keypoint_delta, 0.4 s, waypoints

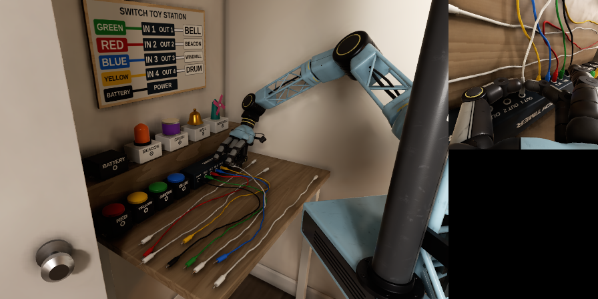R 39 493 1117, -33 82 -46, -48 -57 -67, 3, tips 0 -15 159, 30 96 176, 0 11 161, -30 96 175. Base. Camera 528, 0 35 94, 100 0 0

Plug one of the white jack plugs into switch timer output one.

R490499507497497497501503504t500524481i500500500m500464468r500500500 B500500500
